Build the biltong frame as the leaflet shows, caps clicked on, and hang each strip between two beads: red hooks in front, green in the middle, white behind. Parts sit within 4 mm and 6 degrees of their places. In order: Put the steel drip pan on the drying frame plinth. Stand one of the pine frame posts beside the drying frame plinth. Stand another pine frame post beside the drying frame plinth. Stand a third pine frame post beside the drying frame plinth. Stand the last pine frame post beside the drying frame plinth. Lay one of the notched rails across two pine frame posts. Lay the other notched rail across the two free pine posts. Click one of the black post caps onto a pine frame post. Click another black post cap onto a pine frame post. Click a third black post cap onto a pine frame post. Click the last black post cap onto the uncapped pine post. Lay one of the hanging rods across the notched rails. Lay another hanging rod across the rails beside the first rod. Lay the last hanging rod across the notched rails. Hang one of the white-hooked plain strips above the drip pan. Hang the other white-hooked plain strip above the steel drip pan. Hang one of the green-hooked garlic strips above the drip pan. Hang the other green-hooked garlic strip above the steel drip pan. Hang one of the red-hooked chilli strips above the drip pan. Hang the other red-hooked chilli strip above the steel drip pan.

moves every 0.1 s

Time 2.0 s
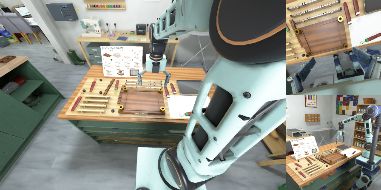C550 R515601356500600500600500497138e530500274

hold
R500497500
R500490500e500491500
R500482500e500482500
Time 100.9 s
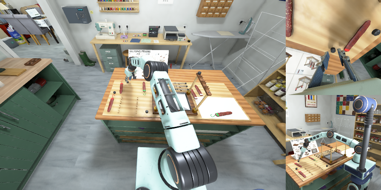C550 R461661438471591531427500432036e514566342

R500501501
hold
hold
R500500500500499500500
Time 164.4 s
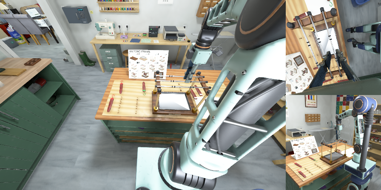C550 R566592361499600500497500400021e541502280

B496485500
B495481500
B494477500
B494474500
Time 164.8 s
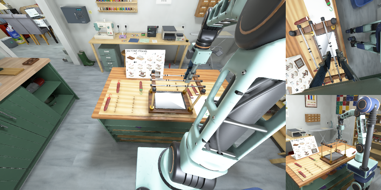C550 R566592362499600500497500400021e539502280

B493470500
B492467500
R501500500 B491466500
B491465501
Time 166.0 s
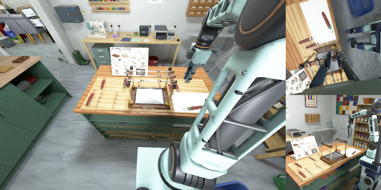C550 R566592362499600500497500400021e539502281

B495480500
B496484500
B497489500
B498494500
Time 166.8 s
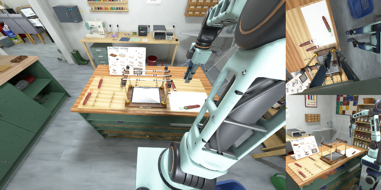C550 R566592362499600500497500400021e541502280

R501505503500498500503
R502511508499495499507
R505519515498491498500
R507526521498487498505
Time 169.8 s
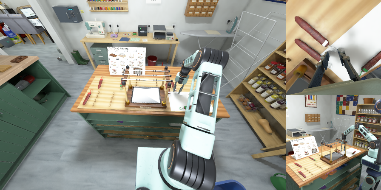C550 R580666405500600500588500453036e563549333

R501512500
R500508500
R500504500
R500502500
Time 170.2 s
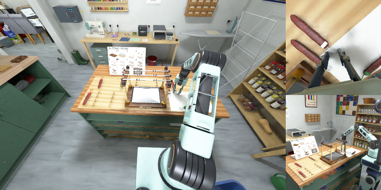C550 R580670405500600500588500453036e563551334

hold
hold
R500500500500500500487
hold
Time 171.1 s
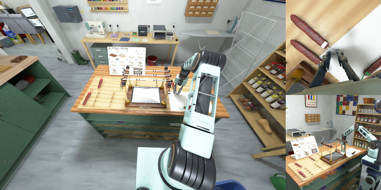C550 R580670405500600500588500453025e563551334

R500489501
R501479502
R501470503
R503463505
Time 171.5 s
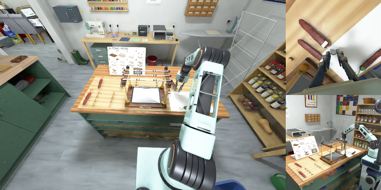C550 R581660406500600500588500453025e562547332

R504459508
R506458511
R507459514500500500496
R508461515
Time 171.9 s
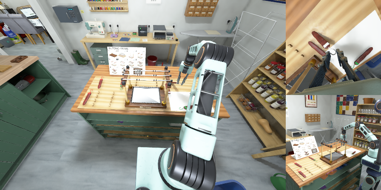C550 R584641411500600500588500453025e562544330

R508462516500499500490
R506465514500496499500
R502467513501493497500
R494472512501486494500
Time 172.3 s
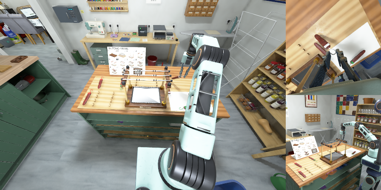C550 R585626417503600501592498460023e561546332

R485475512502480492500
R474479514502475491500
R465480516501471490500
R456481517500470489500
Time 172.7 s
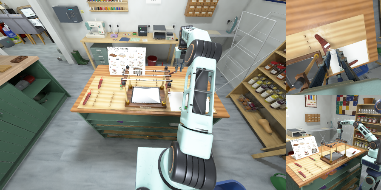C550 R573617423516599507599484499023e552542332

R451480516499470489500
R447478512499470489500e472489497
R446478507498471490500
R444479500498470490500
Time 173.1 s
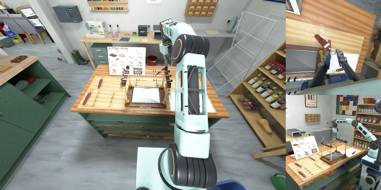C550 R549607427528595514585469543023e539537331

R444479495497470490500
R446480488497470489500
R450483483496471489500
R455486480496471489500
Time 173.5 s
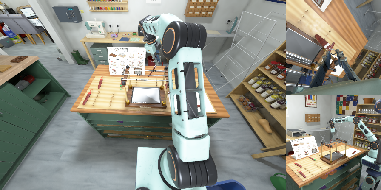C550 R526599421535590524550460577023e528527322

R462490480496472489500
R472494483496475490500
R482497486496478491500
R491499491498485494500
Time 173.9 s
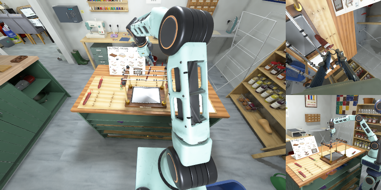C550 R515597414538586534513459590023e524519313

R495500495499491497500
R498501498499496499500
hold
R501500500500500500500
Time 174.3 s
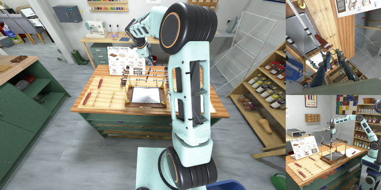C550 R514597413538586535507459591023e524518311

R500499500
hold
hold
hold
R499500498500501496500
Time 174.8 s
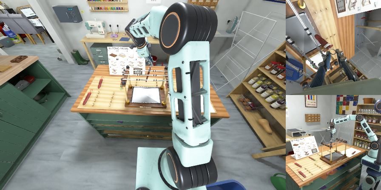C550 R514597413538585535507459591023e524518311

R498501497501503492500
R496502496502505489500
R496502495502506487500
R501502495501504489500
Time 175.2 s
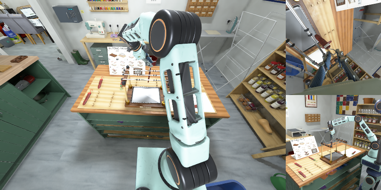C550 R513598412553578534506456590023e516521313

R506503495501502493500
R511503495
R513503496
R511504496
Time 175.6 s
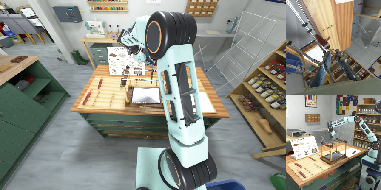C550 R517599410558574534505455589023e516520312

R508504494499501500500
R505504492
R502503491
R501505491
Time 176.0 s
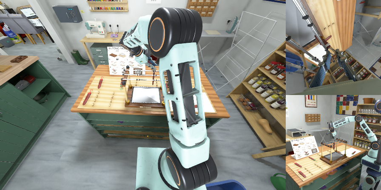C550 R520601406558574533506456589023e517519310

R500506492501500500500
R500508493
R499509494501500500500
R499509496502500500500
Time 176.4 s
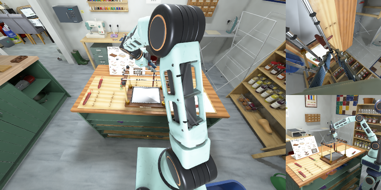C550 R520605403558574534506454589023e517517309

R499509498503500500500
R500508499502500500500
R500506500501500500500
R500503500501500500500
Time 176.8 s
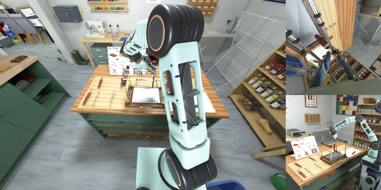C550 R519608403559572537506451587023e516517309

hold
hold
hold
R500500500500500500515
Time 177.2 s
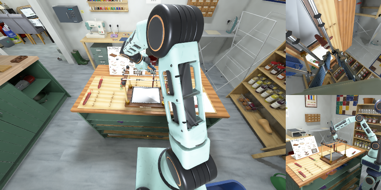C550 R519608403559572537506451587023e516517309

R500500500500500500507
hold
hold
hold
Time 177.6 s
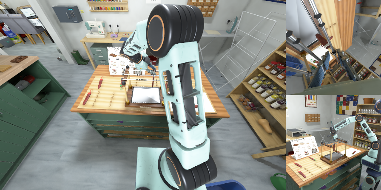C550 R519608403559572537506451587031e516517309

R499497499
R498493499
R497487498498499503500
R499483498495499506503
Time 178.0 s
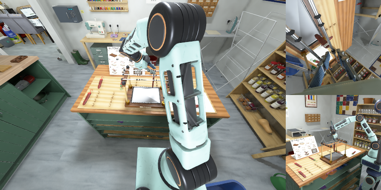C550 R519605402557573537506452587031e517516307

R507481500492498509500
R516480503489495512505
R530483504487492515500
R541487505487489516500
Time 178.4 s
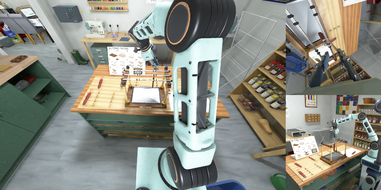C550 R526597403541587528506467594036e528513305

R549495505488486515500
R553502504489483513500
R552513502490481512500
R548523500490479512503
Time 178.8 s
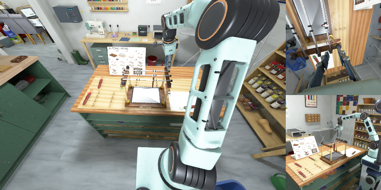C550 R547597405516597518487484598036e544514306

R543534498490477511500
R537541497490476510500
R528548495489474510500
R521554495489473510500
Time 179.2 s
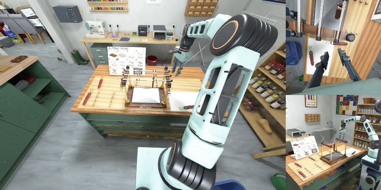C550 R564615404496600504454494589039e562526315

R514557495489474509500
R507558493489475508500
R501559492490477507500
R498558492491479507500
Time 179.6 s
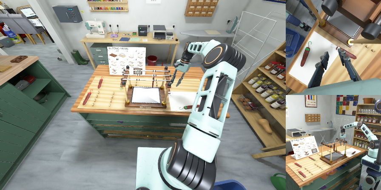C550 R568640401485597483425500566039e571548329

R496551492493483505500
R494542493494488503500
R495529494496492502500
R497518496498496501500
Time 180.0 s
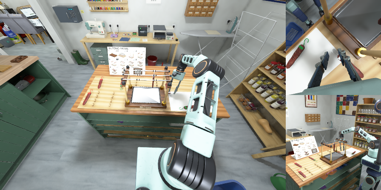C550 R566659398483594470413500549039e571564336

R499508498
hold
hold
hold
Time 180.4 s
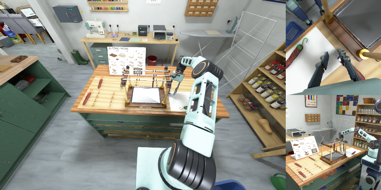C550 R566661397484594470412500548039e570565336

hold
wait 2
R500502499500499500500
R499506498
R498510496
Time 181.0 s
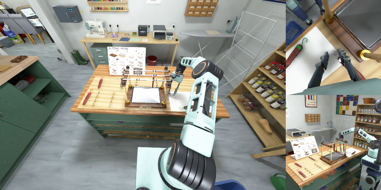C550 R565663397484594470412500547039e571565336

R498513495500499500500
R498514495
R498512496
R499508497
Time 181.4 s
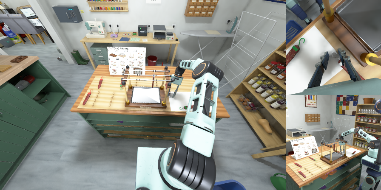C550 R564669395484594470412500547039e571566336

R499504498
R500502500
hold
R500500500
R499500500500500500485
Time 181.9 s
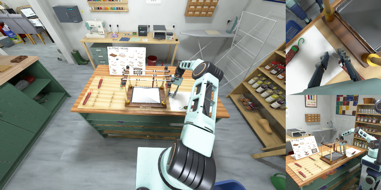C550 R564669394484594470412500547039e571566336

hold
R500500500
hold
hold
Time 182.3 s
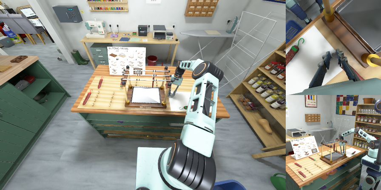C550 R564669394484594470412500547025e571566336

hold
R500495500
R501489501
R502479503501500500500
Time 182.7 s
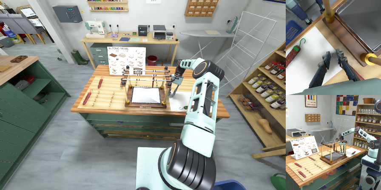C550 R565666395484594470412500547025e571565336

R503470506502500499500
R505464509504500498500
R507460513506500497500
R510460518509500495500
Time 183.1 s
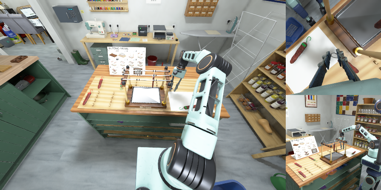C550 R567650400488597477412500547025e571556333

R512464522510500494500
R513467525511500494500
R514469527511500494494
R514467526510501495500
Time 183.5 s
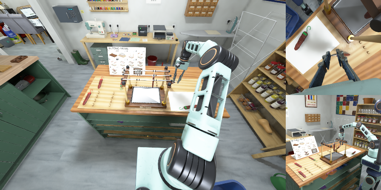C550 R573635411497600493412500547025e568547330

R511468522508503496490
R505469517505509498500
R499471512503515500490
R492476510502522501500
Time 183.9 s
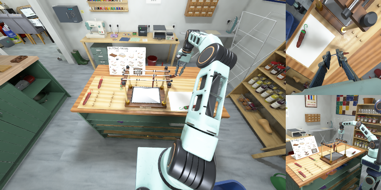C550 R574622417498600501421498562023e566545330

R487480510501528502500
R482483511501531502500
R481485512501532502500
R479485512501532503500
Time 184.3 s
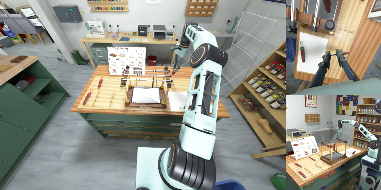C550 R566614422496600504459495591023e560546332

R478486512501533503500
R478487512501532502500
R477487511501532502500
R477487510501533502500
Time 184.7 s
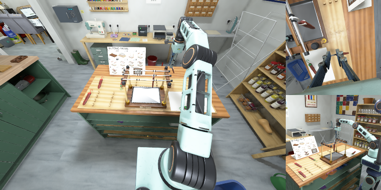C550 R556608427495600507508494600023e553548335

R476488510502533502500
R477489509502532502500
R477489508502532502500
R477489507502532502500
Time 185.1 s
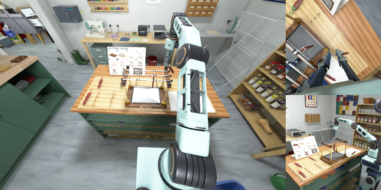C550 R546603431496599511554492584023e546547336

R476490506502532502500
R477491505502532503500
R478492504503533503500
R478492503503533502500
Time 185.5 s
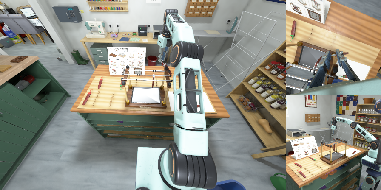C550 R536599433499599516588493547023e540544335

R477491502504532502500
R477493501504532502500
R478493500504532502500e486489493
R478494499505532502500e486489492
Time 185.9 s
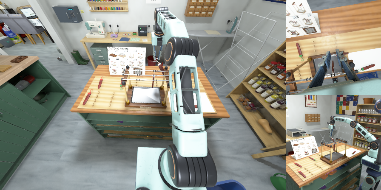C550 R526596433505598521600495500023e533540332

R479494498506532503500e484487491
R479495496506532503500e482487489
R479495495507532502500
R480496494507532502500
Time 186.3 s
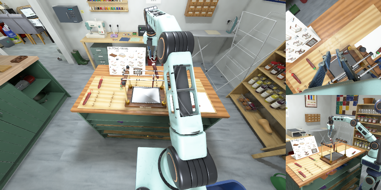C550 R516594431512596526588501453023e525534327

R480497493508532503500
R481498492509531503500
R481498490509531502500
R482499488509531502500
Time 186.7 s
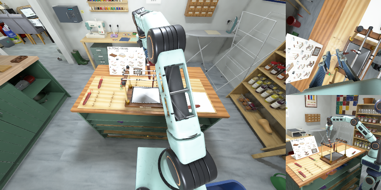C550 R508593427522593530556514418023e516529322

R482501487511531503500
R484502484512530503500
R485503480512530502500
R488505480511526502500
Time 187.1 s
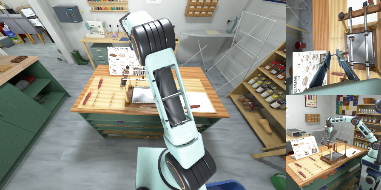C550 R501595420533588535515531406023e506525313

R491507481510522502500
R496506485507516502500
R498504489504510501500
hold
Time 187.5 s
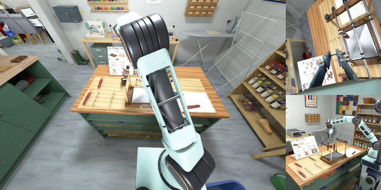C550 R499597414538585536494541409023e501522307

R500500499500502500500
R500500500
hold
hold
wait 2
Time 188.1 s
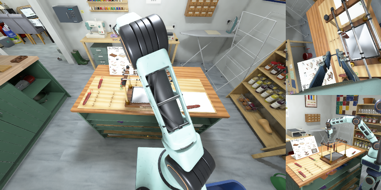C550 R499597414538585535493540409023e500522307

R499500498500502497500
R497500496499504493500
R494501495499504492500
R492503495499504492500
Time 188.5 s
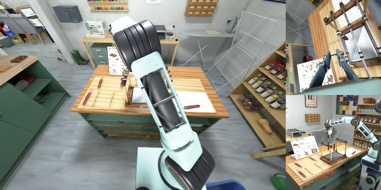C550 R498597412546583532492540409023e496526308

R489503496499503495500
R486504497
R487505496
R490504495
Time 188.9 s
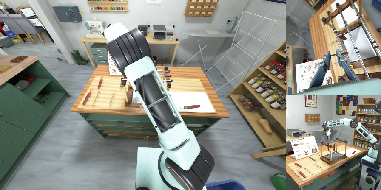C550 R493599410551581530492540409023e491530309

R493504494
R496504492
R499505491
R500506491501500500500
